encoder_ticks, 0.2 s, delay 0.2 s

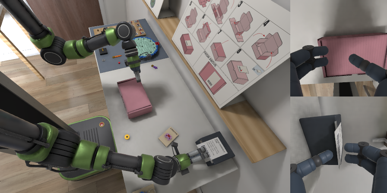R joints 27 4 75 29 -43 -43, 644 -401 76, 99 1 -11, 11 0 99, 20, tips 0 -19 129, 12 18 130, -12 18 130. L joints -14 3 109 39 -95 102, 485 50 141, 17 -2 -99, -14 -99 0, 35, tips 0 27 129, 12 -26 130, -12 -26 131. Torso joints 682. Base. Camera 346 -415 723, 20 49 -85, 95 -32 3
2360,2092,2906,2373,1564,1562,20,0,-19,129,12,18,130,-12,18,130,1886,2077,3290,2489,967,3211,35,0,27,129,12,-26,130,-12,-26,131,682,0,0,2048

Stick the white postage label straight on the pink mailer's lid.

2354,2101,2896,2368,1566,1570,20,0,-19,129,12,18,131,-12,18,130,1886,2077,3290,2489,967,3211,36,0,27,129,12,-26,130,-12,-25,131,682,0,0,2048
